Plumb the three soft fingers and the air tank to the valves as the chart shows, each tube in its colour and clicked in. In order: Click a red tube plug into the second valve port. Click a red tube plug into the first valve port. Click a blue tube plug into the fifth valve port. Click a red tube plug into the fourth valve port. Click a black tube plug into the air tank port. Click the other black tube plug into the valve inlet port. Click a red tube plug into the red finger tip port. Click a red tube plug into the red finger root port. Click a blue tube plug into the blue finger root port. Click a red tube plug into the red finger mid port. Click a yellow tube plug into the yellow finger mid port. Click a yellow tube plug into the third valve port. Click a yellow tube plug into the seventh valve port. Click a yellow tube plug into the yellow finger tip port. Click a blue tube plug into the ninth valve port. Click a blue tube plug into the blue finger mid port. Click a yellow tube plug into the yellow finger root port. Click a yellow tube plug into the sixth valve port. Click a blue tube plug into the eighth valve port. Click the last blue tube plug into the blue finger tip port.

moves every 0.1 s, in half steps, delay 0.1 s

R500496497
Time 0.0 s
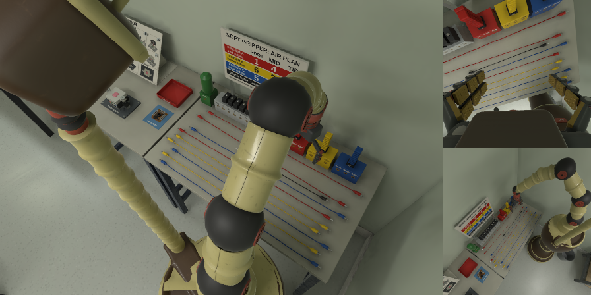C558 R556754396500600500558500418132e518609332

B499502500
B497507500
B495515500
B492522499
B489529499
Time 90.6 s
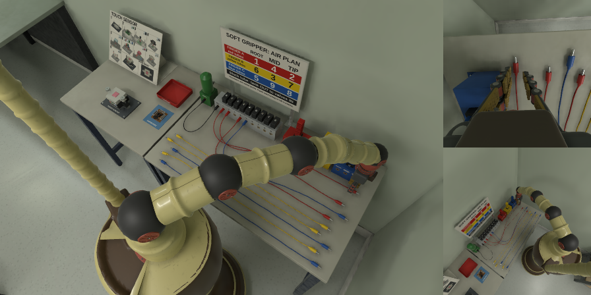C558 R618818383499600500440499420023e536686352

R498522503
R496508499
hold
hold
R496496499500500500479
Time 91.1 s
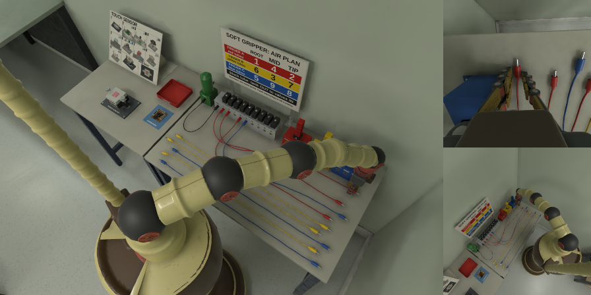C558 R618822383500600500440500420021e536693352

hold
hold
hold
hold
hold
hold
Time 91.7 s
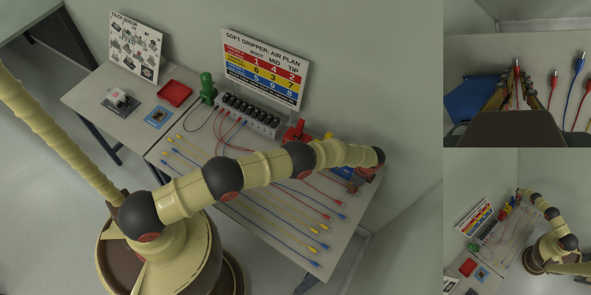C558 R618823383500600500440500420013e536693352

hold
hold
hold
hold
hold
R497482500
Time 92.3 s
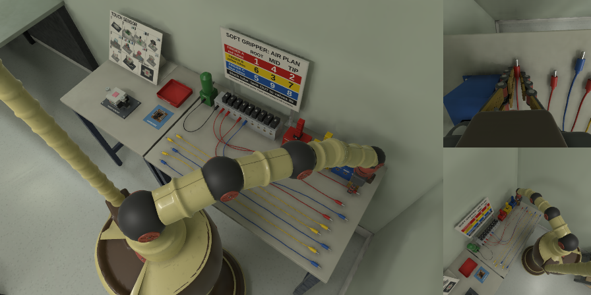C558 R618823383500600500440500420012e536693352

R494466498500498500500
R484450495500490500500
R466448486500480500500
R443458475500464500500
R423474465499450502500
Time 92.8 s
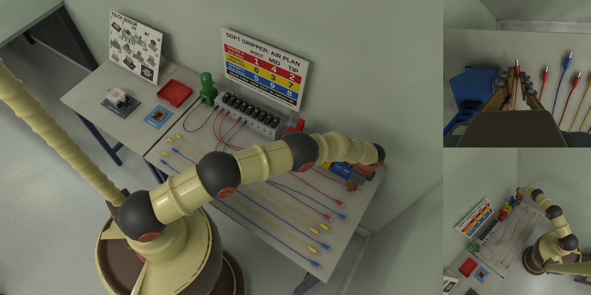C558 R614814381501600500448501414012e535681352

R410486459499440502500
R405486458499436502500
R403484462499434502500
R401484470499432502500
R402484499499432502500
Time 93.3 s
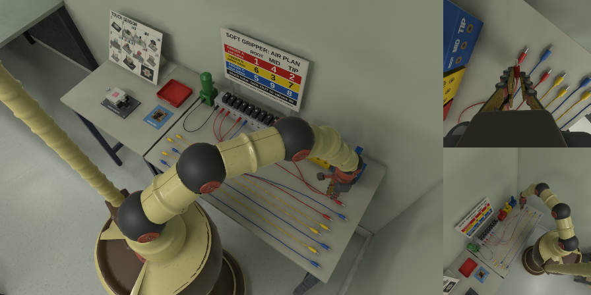C558 R591810372501600500501500400012e529660349

R405484530499434502500
R412484566499440502500
R419486589499446502500
R427486605499450502500
R433486610500454503500
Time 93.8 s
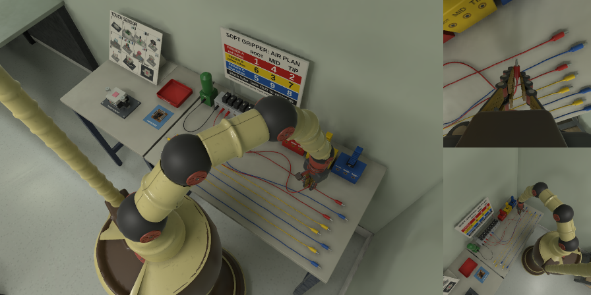C558 R569807385501600500552499415012e519649357

R439486607502458501500
R446488597502462501500
R463498588502468501500
R482510578502476501500
R504522562
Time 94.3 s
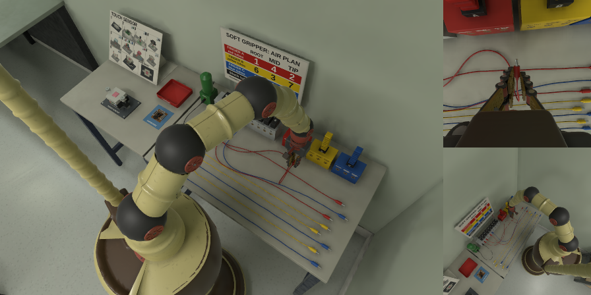C558 R557806412500600499578499437012e509649373

R518528548503496500500
R519522530503498500500
R513512516
R506502505
hold
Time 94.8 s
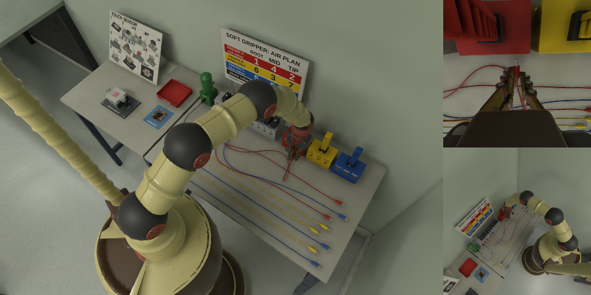C558 R560812421500600500581500441012e510659379

hold
hold
hold
hold
R501496496
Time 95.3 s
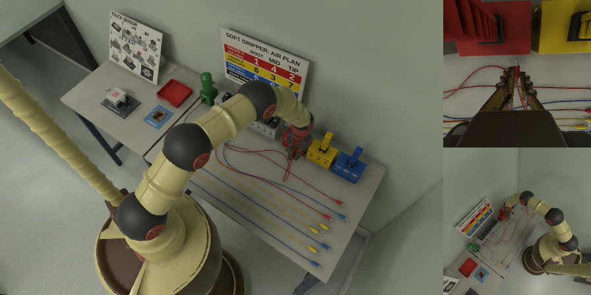C558 R560812421500600500581500441012e510659379

R502496494
hold
hold
hold
R502496504
R504496511
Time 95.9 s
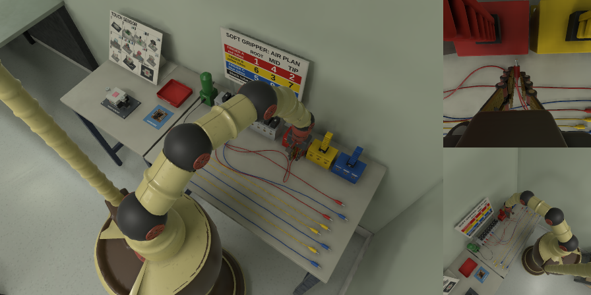C558 R561812421500600500580500441012e510659379

R507496513
R507496511
R508496509
R510496510
R511494511501500498500
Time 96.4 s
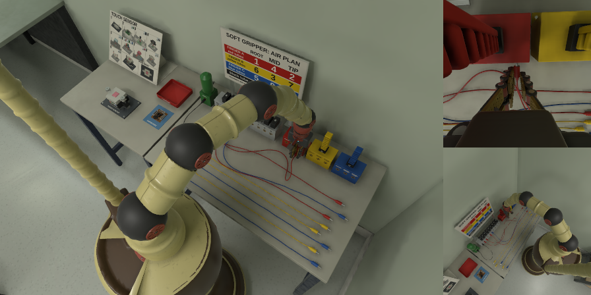C558 R562812424500600500580500441012e511661380

R512492514
R515492517
R515492517
R513492516
hold
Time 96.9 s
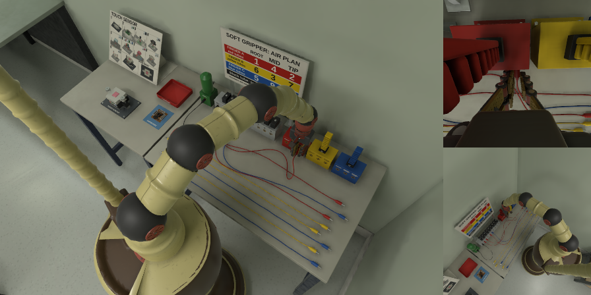C558 R564812427499600499580500441012e511664381

R505494504
R501494498
R500494497
R500494497
hold
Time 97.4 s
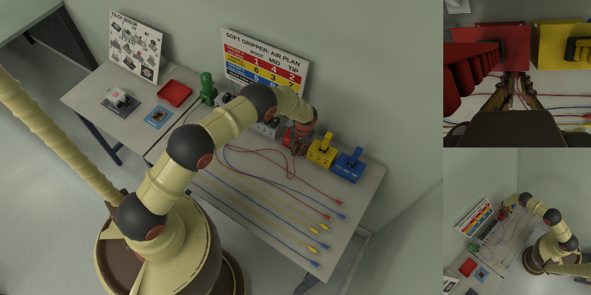C558 R564812427500600500581500441012e511663381

hold
R500494497500500500515
hold
hold
hold
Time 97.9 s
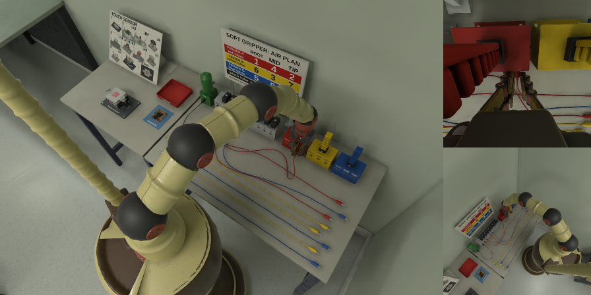C558 R565812427500600500581500441013e511663381

hold
hold
R498490496
R497476495
R498460480501504498500
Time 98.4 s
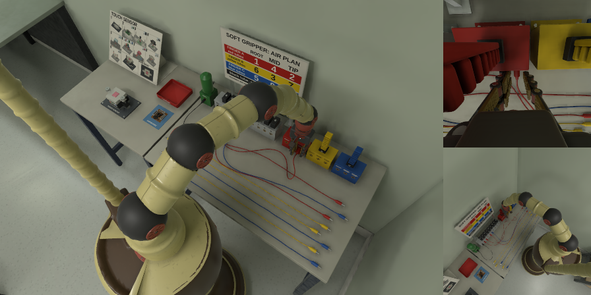C558 R564811427500600500581500441027e511663381

R502452458501508498500
R512458430500520500500
R526472409499538502500
R540488401499554502500
R549496412500568500500
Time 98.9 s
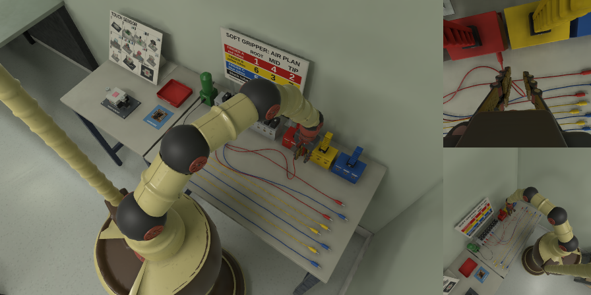C558 R567802412501600500567500426027e512652373

R554496428500578500500
R554496438500582500500
R554498438500582500500
R552498437500582500500
R552500437500580500500
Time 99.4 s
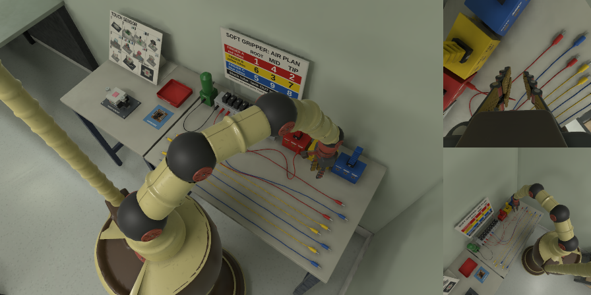C558 R581803394500600500504500400027e520652362

R554502438498576499500
R551508438498568499500
R547518438500554500500
R541524441500540500500
R532528449498526499500
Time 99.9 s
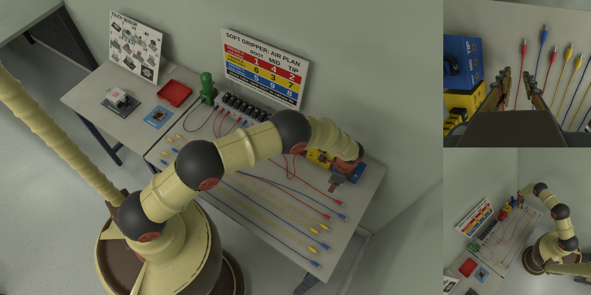C558 R595806378499600500447500415027e527658353

R523520462500516497500
R513514474500508497500
R506506487500504497500
hold
R498494499500500500500
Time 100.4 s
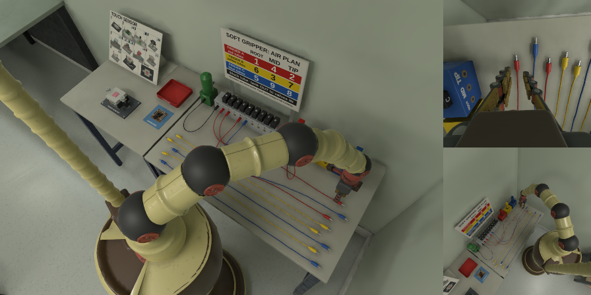C558 R599811371500600500438500422027e531664348

hold
R498496499
hold
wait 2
R495494503
hold
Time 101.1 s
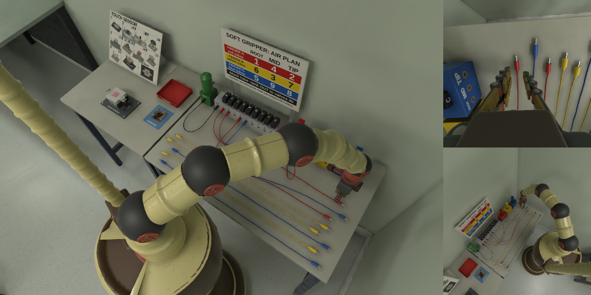C558 R600811370500600500438500421027e531664347

hold
hold
R498512499500498500500
R500530497500496500500
R500544497500494500500
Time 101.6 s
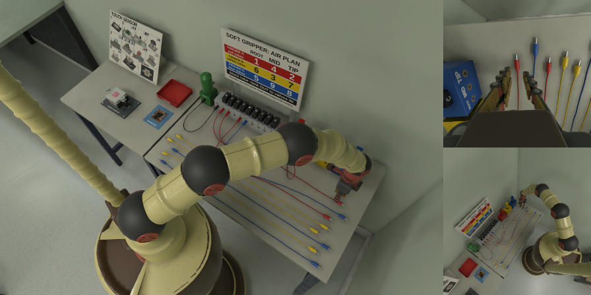C558 R599813371500600500439500421027e532666348

R501544498501496498500
R500536500
R496524499
hold
R496498499
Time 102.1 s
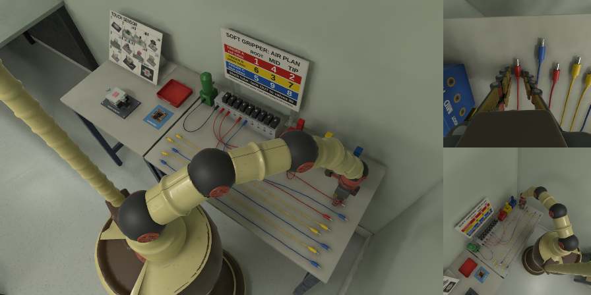C558 R600822371500600500441500420027e533673348

R497498500500500500473
hold
hold
hold
hold
